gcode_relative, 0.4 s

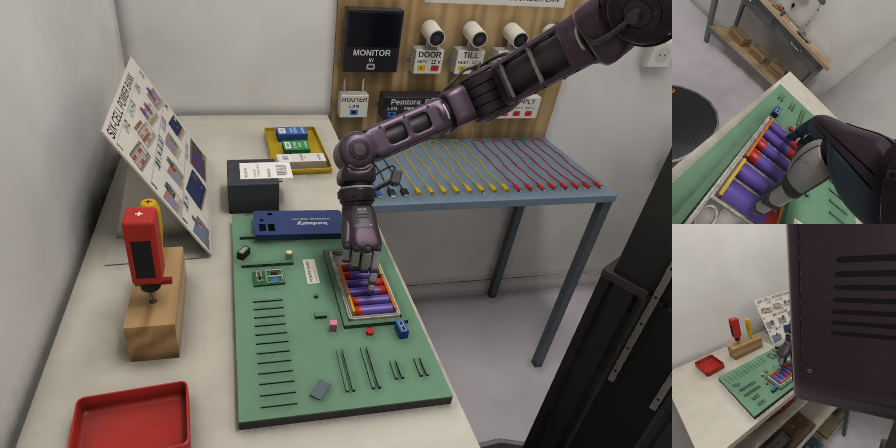R 288 -381 62, 0 0 -100, 47 88 0, 54, tips 13 -6 105, 13 86 105, 5 36 62, -8 34 55, -19 34 49. Base. Camera 778 101 603, -55 -63 -55, -78 62 7

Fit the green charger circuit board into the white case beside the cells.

G91 G1 X1.8 Y-1.7 Z2.6 A-0.3 B0.3 C-2.0 S54.3
M100 (thumb) -0.4 6.3 -0.6
M100 (index) -0.1 -6.3 1.0
M100 (little) 1.0 -1.7 1.7
